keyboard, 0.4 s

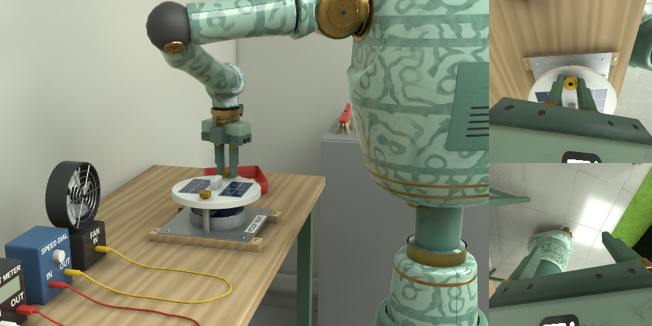R 601 554 1761, 0 100 0, 97 0 25, 110. L -46 428 1479, 0 100 0, 84 0 -54, 25. Base. Camera 545, 0 27 96, 100 1 0

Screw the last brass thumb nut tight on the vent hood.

L> q18 z15
